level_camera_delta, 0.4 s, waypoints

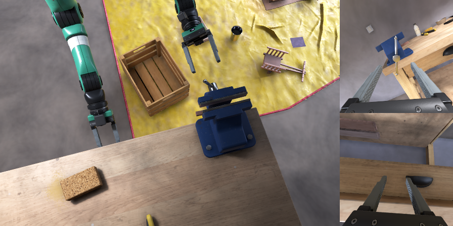R -232 953 185, 22 50 -84, 97 0 25, 52. L 100 805 442, 25 0 -97, -88 40 -23, 78. Base. Camera 1010, -2 95 32, 100 2 0

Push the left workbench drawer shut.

R489494542500500500528 L500500500 B500500500
